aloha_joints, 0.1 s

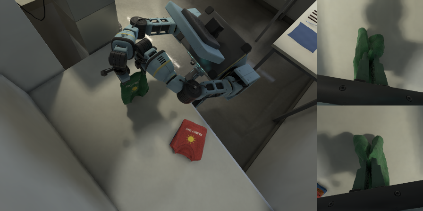R joints 136 15 -83 62 96 -105 -132, 617 -104 245, 0 -1 -100, 2 -100 1, 7. L joints 138 -8 -80 69 101 -102 80, 482 -110 244, 0 -1 -100, -2 100 -1, 7. Torso joints 313. Base. Camera 779 396 1117, -27 -29 -92, -84 53 8
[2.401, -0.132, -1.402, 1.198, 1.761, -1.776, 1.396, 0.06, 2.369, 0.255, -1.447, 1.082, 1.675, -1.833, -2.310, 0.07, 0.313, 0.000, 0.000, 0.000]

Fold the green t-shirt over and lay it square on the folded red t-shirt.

[2.401, -0.131, -1.402, 1.198, 1.761, -1.776, 1.396, 0.05, 2.369, 0.254, -1.447, 1.081, 1.675, -1.833, -2.310, 0.07, 0.313, 0.000, 0.000, 0.000]
